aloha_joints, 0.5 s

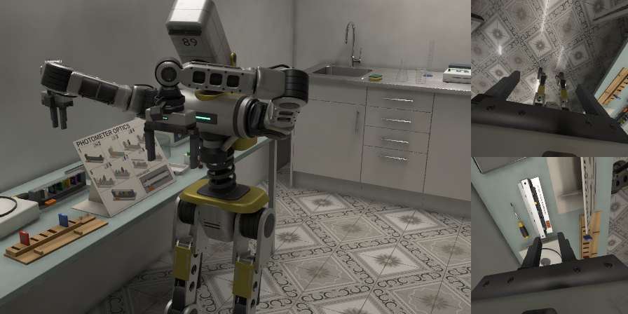R joints 117 37 75 98 70 85 -133, 57 -629 1110, 0 -1 -100, 5 100 -1, 32. L joints 124 29 -101 86 -61 98 -124, 449 126 1215, 0 0 -100, 0 -100 0, 110. Torso joints 472. Base. Camera 1479 832 1639, -84 -44 -32, -46 89 0
[2.169, 0.512, -1.770, 1.503, -1.063, 1.712, -2.166, 1.00, 2.039, 0.637, 1.307, 1.707, 1.216, 1.491, -2.329, 0.29, 0.472, 0.000, 0.000, 0.000]

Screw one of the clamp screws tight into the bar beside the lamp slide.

[2.169, 0.512, -1.769, 1.503, -1.063, 1.711, -2.166, 1.00, 1.914, 0.165, 1.367, 2.155, 1.212, 1.497, -2.278, 0.29, 0.472, 0.000, 0.000, 0.000]
